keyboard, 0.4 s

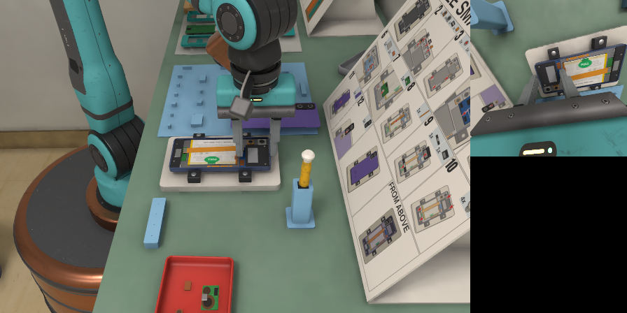R 18 457 542, 0 100 0, -100 0 2, 42. Camera 1364, -2 66 75, 100 3 0

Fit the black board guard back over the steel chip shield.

> d1 r1
